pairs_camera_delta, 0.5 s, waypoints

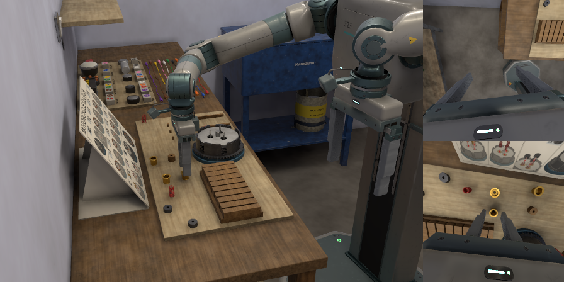R -79 79 1364, 2 89 46, -24 -45 86, 44. L 285 59 895, 2 89 47, -41 -42 81, 128. Base. Camera 1552, -2 -89 -46

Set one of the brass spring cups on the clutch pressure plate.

R: position x=+0 y=+11 z=+5 rotation rx=-0.1 ry=-0.1 rz=+0.0 | L: position x=+0 y=+0 z=+0 rotation rx=-0.1 ry=+0.0 rz=+0.0 | base forward=+0 left=+0 turn_left=+0.0
